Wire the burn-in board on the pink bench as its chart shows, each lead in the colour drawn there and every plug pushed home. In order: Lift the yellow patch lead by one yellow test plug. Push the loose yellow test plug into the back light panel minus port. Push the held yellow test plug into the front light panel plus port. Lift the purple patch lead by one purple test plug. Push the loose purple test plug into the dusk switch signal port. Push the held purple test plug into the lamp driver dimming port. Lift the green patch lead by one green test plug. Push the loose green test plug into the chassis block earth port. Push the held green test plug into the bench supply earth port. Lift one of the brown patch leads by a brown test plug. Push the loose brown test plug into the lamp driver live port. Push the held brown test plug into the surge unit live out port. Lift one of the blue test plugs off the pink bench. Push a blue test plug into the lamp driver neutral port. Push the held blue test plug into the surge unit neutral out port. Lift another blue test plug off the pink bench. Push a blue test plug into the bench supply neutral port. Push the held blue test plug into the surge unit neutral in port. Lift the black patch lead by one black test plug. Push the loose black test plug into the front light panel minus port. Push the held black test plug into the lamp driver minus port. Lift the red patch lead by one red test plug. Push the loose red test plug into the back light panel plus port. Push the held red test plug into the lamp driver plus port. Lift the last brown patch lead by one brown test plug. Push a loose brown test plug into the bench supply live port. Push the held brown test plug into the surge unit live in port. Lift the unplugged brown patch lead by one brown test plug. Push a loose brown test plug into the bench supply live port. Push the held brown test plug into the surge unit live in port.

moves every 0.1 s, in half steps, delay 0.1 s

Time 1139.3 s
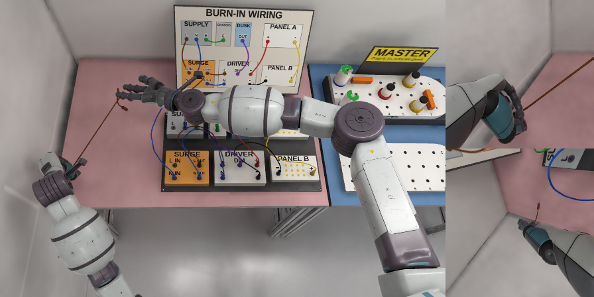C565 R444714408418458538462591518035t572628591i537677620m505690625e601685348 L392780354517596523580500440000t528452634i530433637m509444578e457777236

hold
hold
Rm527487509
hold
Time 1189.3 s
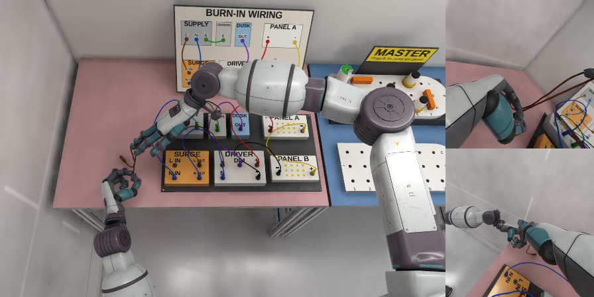C565 R485741359509596474402504480035t572628591i538677620m506689626e610669348 L446780351555534577583491445000t527453634i528433636m509446585e479791191

hold
Rm503508490 Lt499487494i502512493m500499499
hold
L499516497t499486493i502513492m500500498
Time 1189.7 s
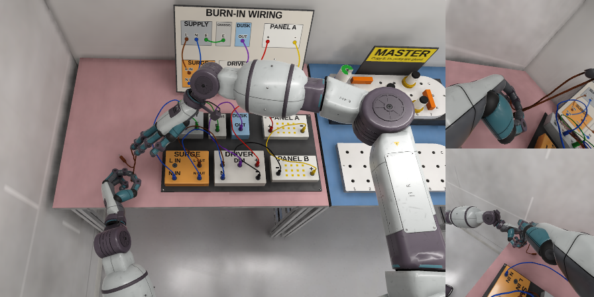C565 R485741359510596474402505479035t572628591i538677620m506689626e610669348 L446780350555534577583491445000t527453634i528433636m509445583e479791190

hold
L499510497t500485492i503514491m500500498
L500500500
L502492501t500484491i503515490
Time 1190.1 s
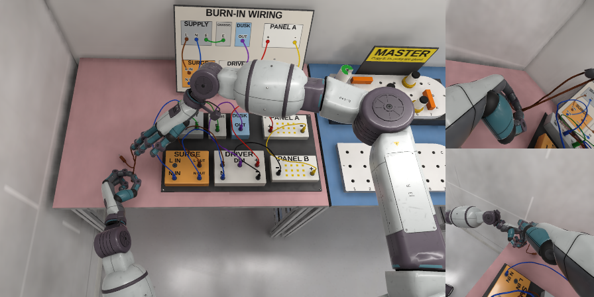C565 R485741359510596474402505479035t572628591i538677620m506689627e610669348 L446780351555534577583491445000t527452634i527433636m509445581e479791190

Rm503507490 L503486503
L503484503t500483491i503516490m500500499
L502482505
L502480505
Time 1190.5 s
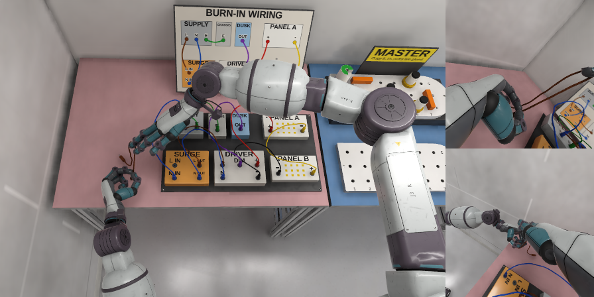C565 R485740359508596474402502480036t572628591i538677620m507692623e611669348 L446777351555534577583491445000t527452634i528433636m509445580e479791192

Rm501503496 L504478506
Rm501502498 L504478506
Rm500500501 L504478506
Rm499498503 L503482503
